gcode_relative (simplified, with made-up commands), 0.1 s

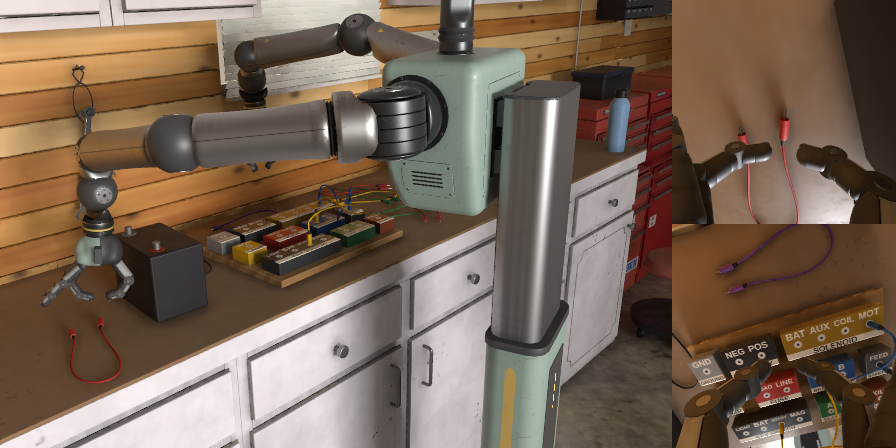R 689 -238 202, -2 -5 -100, -44 -90 5, 23, tips 0 -21 145, 23 102 129, 0 19 146, -23 101 131. L 676 362 56, 8 8 -99, -68 -73 -11, 21, tips 0 20 129, 23 -100 132, 0 -18 130, -23 -102 129. Base. Camera -381 1207 658, 47 -82 -33, -87 -50 -2

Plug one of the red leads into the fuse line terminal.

T1 G91 G1 X0.0 Y0.0 Z0.0 A0.0 B0.0 C0.0 S24.0
T2 G91 G1 X0.9 Y0.3 Z-4.0
